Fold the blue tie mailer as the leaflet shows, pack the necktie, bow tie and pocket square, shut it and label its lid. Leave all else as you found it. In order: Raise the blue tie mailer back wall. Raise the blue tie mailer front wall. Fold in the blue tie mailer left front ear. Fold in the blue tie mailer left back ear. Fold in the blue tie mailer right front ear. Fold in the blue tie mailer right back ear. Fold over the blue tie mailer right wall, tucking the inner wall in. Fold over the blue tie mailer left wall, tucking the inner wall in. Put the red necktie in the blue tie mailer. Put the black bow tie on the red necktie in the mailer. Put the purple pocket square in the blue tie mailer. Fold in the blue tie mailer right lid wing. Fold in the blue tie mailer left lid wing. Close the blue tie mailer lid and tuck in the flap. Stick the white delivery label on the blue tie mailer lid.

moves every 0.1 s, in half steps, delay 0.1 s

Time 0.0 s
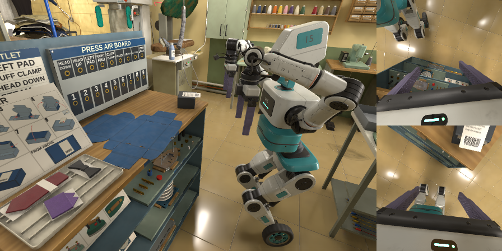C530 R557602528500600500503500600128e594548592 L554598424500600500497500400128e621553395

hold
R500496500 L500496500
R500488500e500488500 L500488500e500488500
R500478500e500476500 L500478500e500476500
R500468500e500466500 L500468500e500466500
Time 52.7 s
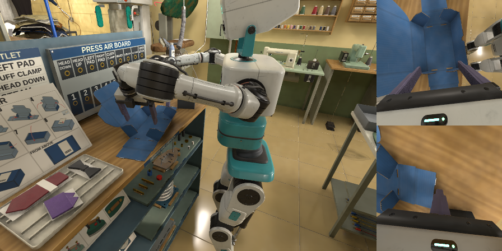C530 R469630539496598480520520596000e541560581 L447611443507592538598500480121e482536355

L498520499
L499516502497500501486
L503514499
L504514500498500499472
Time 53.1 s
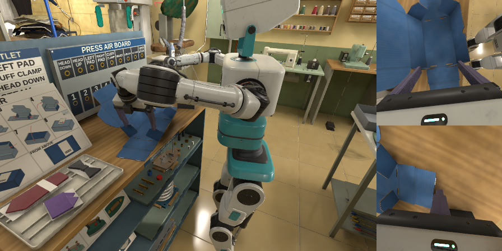C530 R469630539496598480520520596000e541560581 L447613442507592538598501480120e482536355

L506514501
L506514501499500497475
L506514501
L506512501499500497487
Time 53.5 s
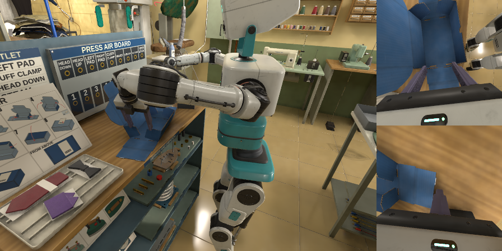C530 R469630539496598480520520596000e541560581 L448614443507592538598501480079e482537354

L506514501
L505512503498500499500
hold
hold
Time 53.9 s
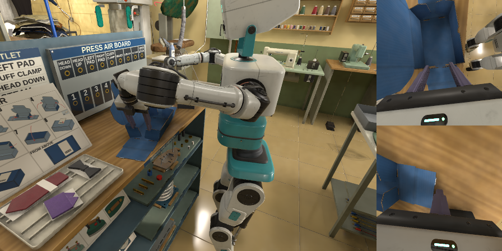C530 R469630539496598480520520596000e541560581 L448615443507592538598501480065e482537355

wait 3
R500500500
hold
R500500500 L503512499
hold
hold
R497508496511500496500
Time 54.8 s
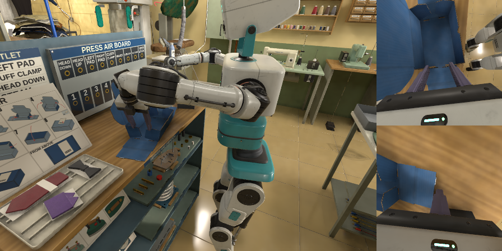C530 R469630539496598480520520596000e541560581 L449615443507592538598501480065e482537355

R497514492520500494500e467488486
R495508487517500497500
R496498485502502501500
R498478481471500506500
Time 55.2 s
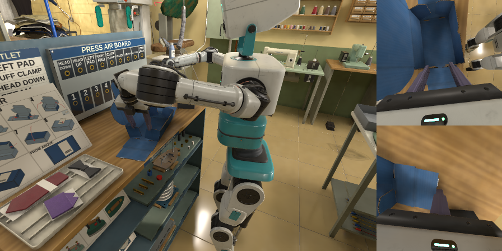C530 R469632537498599490521511597000e536558579 L449615443507592538598501480065e481536355

R495454473444498511500
R491440467445500514500
R488438459457500511500 L503514499498500499484
R486444449478500505500 L500518500
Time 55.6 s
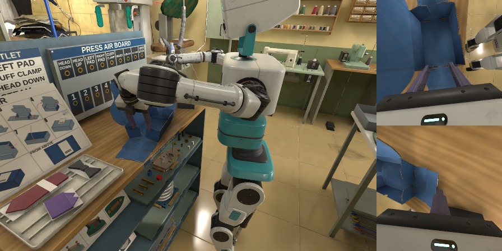C530 R467620530490588454518547586000e546560583 L449615443507592538598501480065e481537355

R486452445493500501520 L500522500498500499469
R486464440503500499500 L500524500
R486474440507500499536e459480485 L500518500498500499500e497504505
R485488438512500497500e449476478 L499518497e497506505
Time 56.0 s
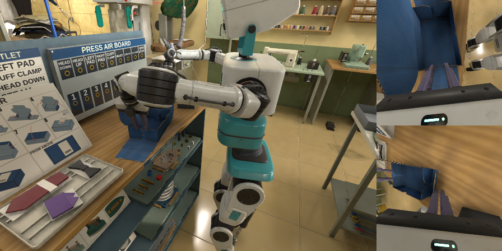C530 R465611519489587453518548586018e542558581 L449617444507592538598501480033e481537355

R484500439518500495513 L499516497
R485508442518500495500
R486514445515500496500
R488526450515500496500
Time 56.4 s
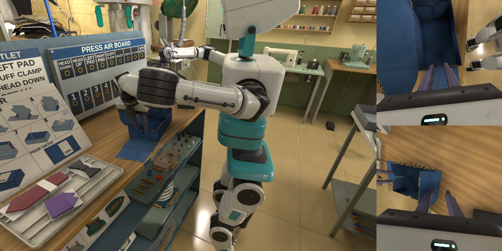C530 R462611506492593464519537591042e530554575 L449617444507592538598501479033e481538355

R488540459520500494495
R492556470533500491500
R494562480542498491500
R495564491537498491500
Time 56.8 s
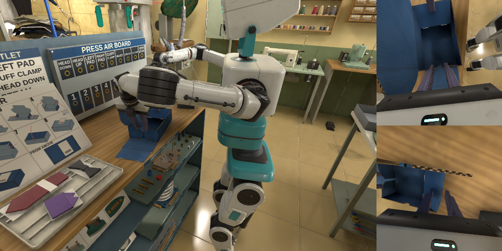C530 R461619498496599483521517596037e516552566 L449617444507592538598501479033e481538355

R496560498526500492463e461498455
R498536504514502498500e479502475
R499520506e495506496
R501520512503500499500e501508503
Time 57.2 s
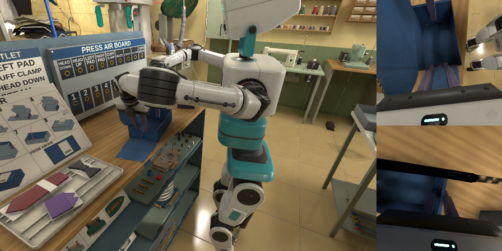C530 R460626497499600499521501598024e507550555 L449617443507592538598501479033e481538355

R501520516e506504507
R501520521
R503520521
R503520521
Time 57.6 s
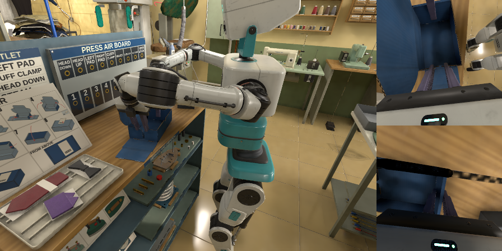C530 R460626497499600497521503598020e509551557 L449617443507592538598501479033e481538355

hold
hold
hold
hold
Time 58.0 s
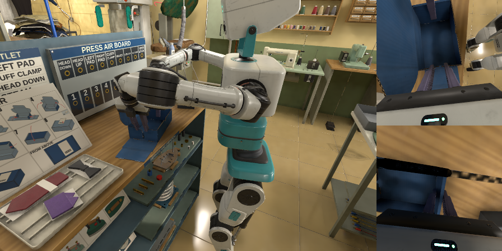C530 R460626497499600497521503598020e509551557 L449617443507592538598501479033e481538355

hold
R501514512508500497519
R498508504
R497508501
hold
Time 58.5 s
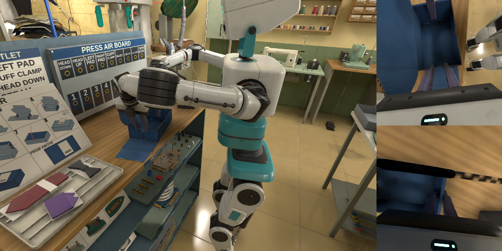C530 R460627498499600498521502598038e508551556 L449617443507592538598501479033e481538355

R499508502
R499512502
R499512502
R497506501
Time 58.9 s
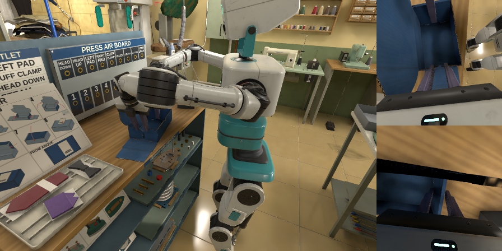C530 R461628498500600500521500598039e507551555 L449617444507592538598501479033e481538355

hold
R497500501500500500461
hold
hold
hold
